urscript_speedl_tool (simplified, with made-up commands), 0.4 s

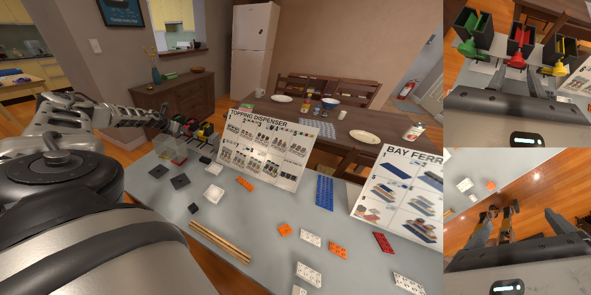R 347 318 -107, 0 100 0, 71 0 -71, 110. L -217 414 692, 38 64 67, 87 0 -49, 44. Base. Head 45 38. Camera 578, 0 61 79, 100 0 0

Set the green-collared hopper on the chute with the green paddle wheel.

right: speedl(in_tool([0.000, 0.000, 0.000, 0.00, 0.00, 0.00]), a=5)
right: rq_move(0)
left: speedl(in_tool([0.012, 0.094, -0.060, -0.02, -0.28, 0.03]), a=5)
left: rq_move(152)
set_base([0.000, 0.000, 0.000])
set_head([0.00, 0.00])
